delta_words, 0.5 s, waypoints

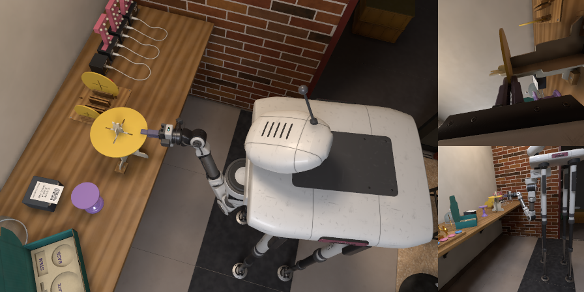R -248 1288 664, -99 0 10, 0 100 0, 5. Base. Camera 2317, 4 90 43, 100 -5 0

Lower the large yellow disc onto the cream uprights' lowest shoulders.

R down 72 tipaway 0 close 5 B500500500
